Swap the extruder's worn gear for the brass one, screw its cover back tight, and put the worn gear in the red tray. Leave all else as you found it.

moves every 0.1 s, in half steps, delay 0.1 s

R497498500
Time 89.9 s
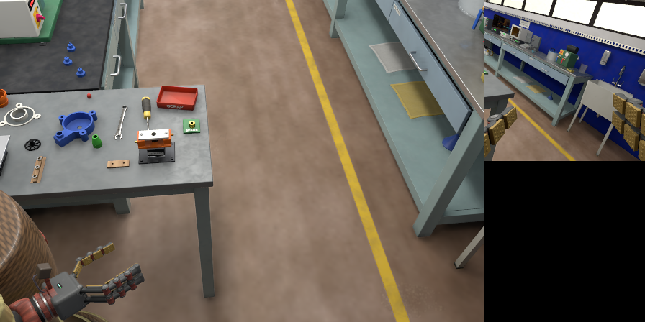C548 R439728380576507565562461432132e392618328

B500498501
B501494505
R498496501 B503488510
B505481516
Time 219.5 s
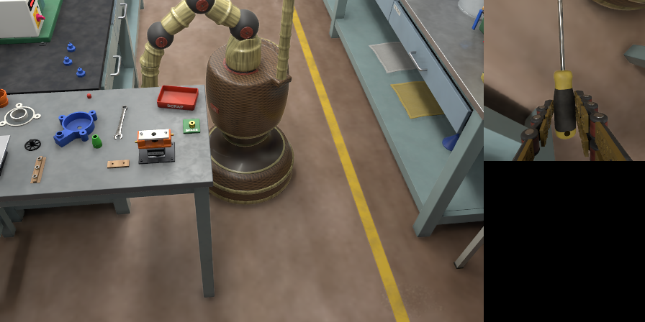C548 R402926636503596473576481438032e422759659

R508382506504532489500
R506382508502534487500
R505380506501534489500
R506382508502532490500
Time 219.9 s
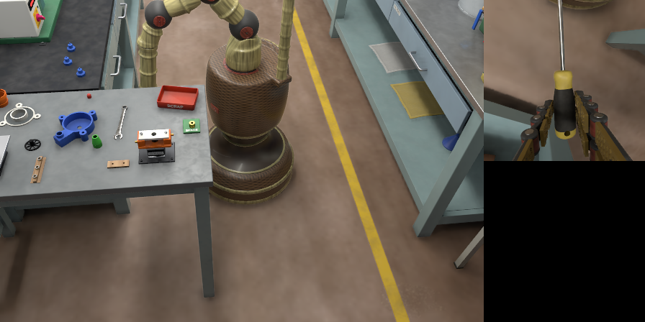C548 R402903637503597475558478422032e423736660

R506382508502532490500
R506382508502532490500
R505380506502534490500
R508382506502534490500
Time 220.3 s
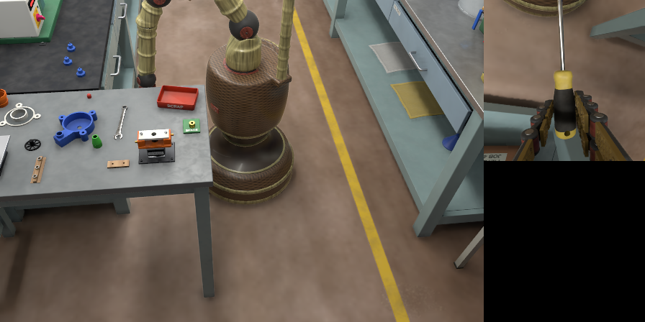C548 R403881639503597475538476411032e425713661

R505382506502532490500
R506382508502532490500
R505380506502532490500
R508382506502534490500
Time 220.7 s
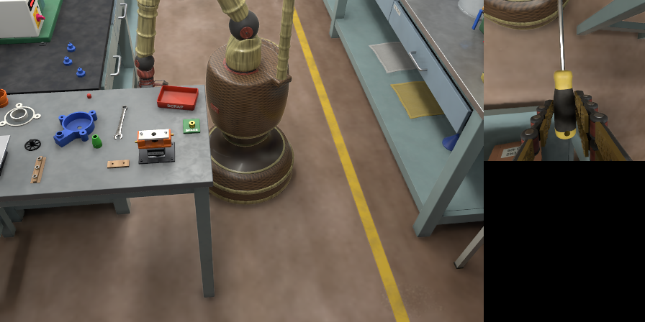C548 R403857640502597477515477404032e431691662

R506382508502534490500
R506382508502534490500
R506382508502532490500
R506382508502532490500
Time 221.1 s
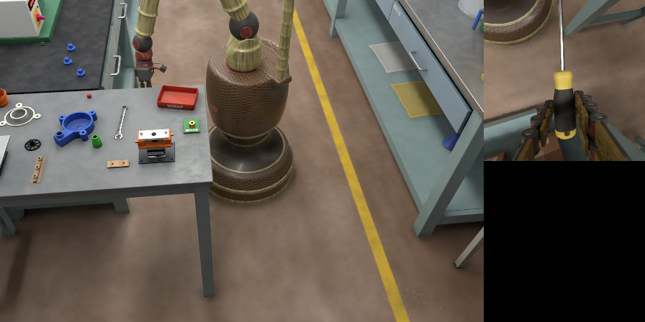C548 R404834642502597478491478403032e442672665

R506382508504534492500
R506384508504534492500
R506388508502532493500
R504404507502526493500
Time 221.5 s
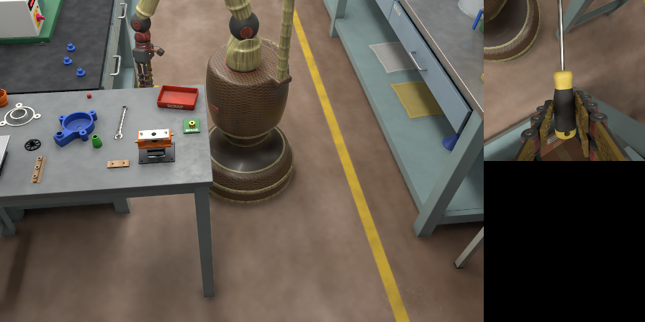C548 R405812643502598479468481407032e459658668

R502426506500520494500
R501458504500512494500e518484503
R501482502e500492500
Re493494498
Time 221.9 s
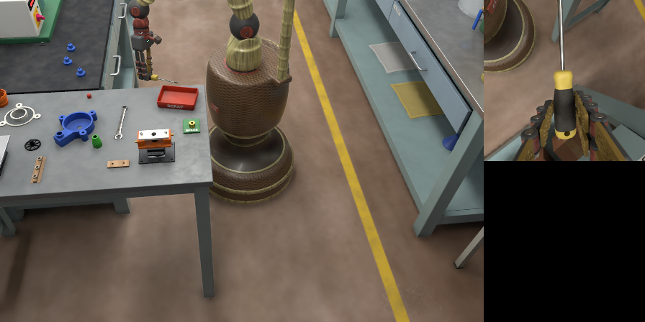C548 R405800644503598479456483412032e471651670

hold
hold
hold
R501494502
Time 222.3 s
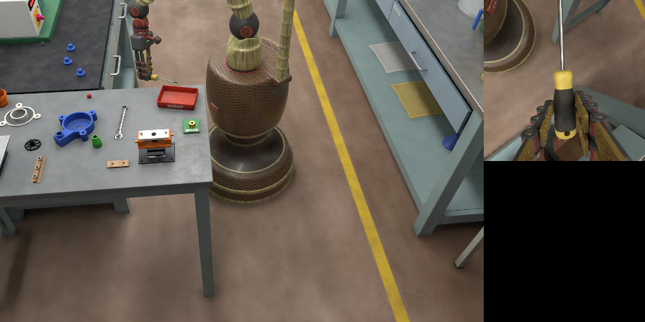C548 R405800644503598479456483412032e470651670

R501488502e496492498
R501476502e496482498
R502466499e496470498
R502458499e496462498
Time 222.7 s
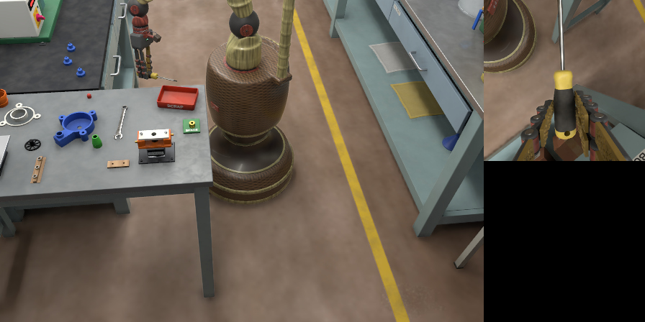C548 R405797644503598479456483412032e471649670

R503448500e499456498
R501438502e506452500
R501444502e503454500
R501450502e499458498
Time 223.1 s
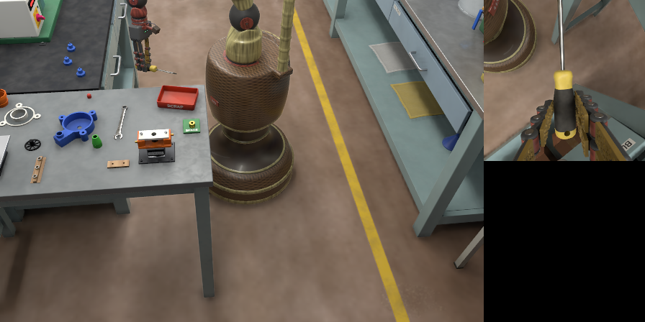C548 R405787644503598479457483412032e472641670

R503458500e493460498
R502454499e496458498
R503456500e493458498
R501452502e496456498
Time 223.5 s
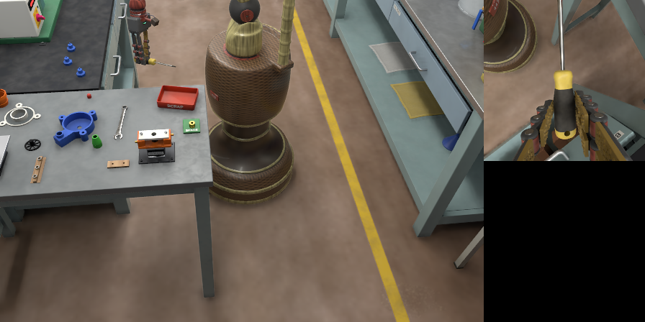C548 R405778644503598479456483412032e472632670

R501452502e496456498
R502452499e496456498
R503452500e496456498
R503454500e496458498
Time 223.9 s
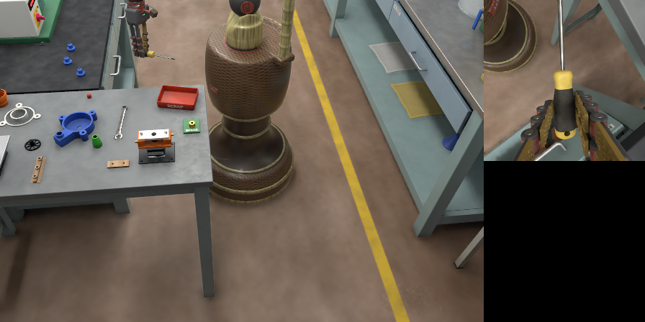C548 R405769644503598479456483412032e472623670

R501456502e496460498
R503456500e496460498
R503456500e493460498
R503452500e496456498
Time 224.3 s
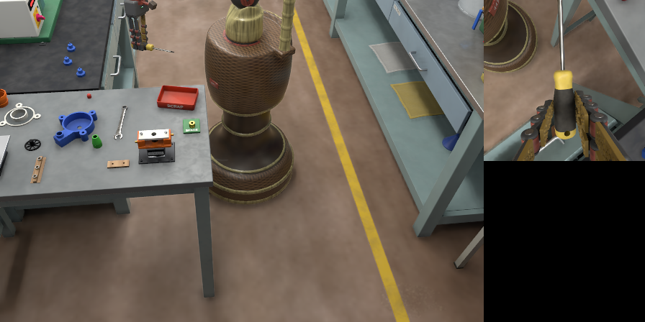C548 R405761644503598479456483412032e472615670

R501452502e496456498
R501452502e496458498
R503454500e496460498
R503456500e495460497
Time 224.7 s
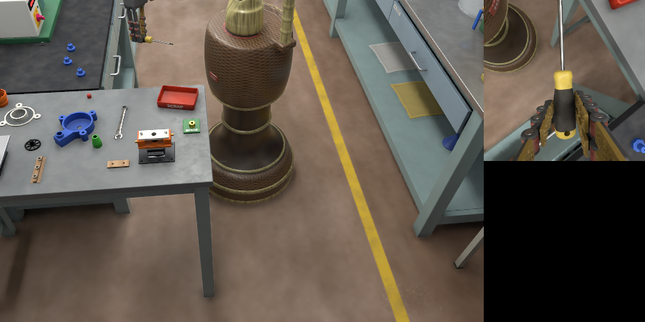C548 R405752644503598479456483412032e472606670

R502456499e493460498
R501462502e489460496
R501470502e486466496
R503482500e487480498
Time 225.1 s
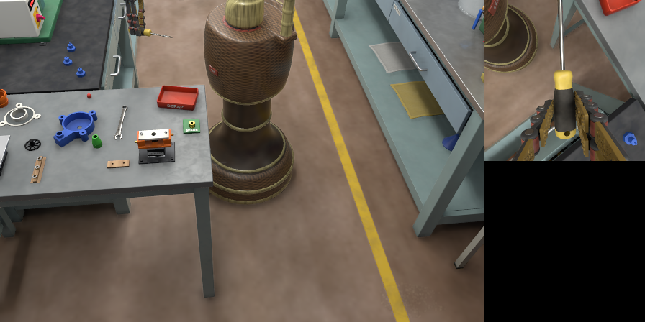C548 R405745644503598480456483412032e471597670

hold
hold
hold
hold
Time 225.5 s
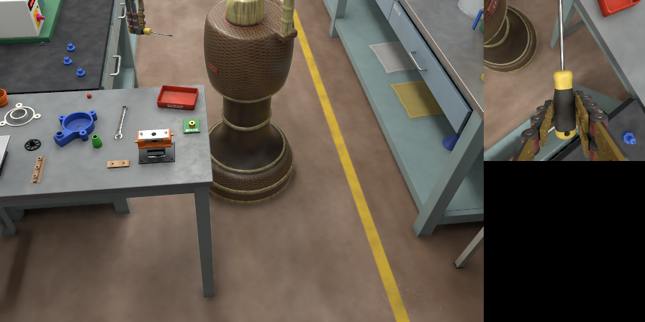C548 R405744644503598479456483412032e470595670

hold
hold
B500503497
B499508493
B497516487
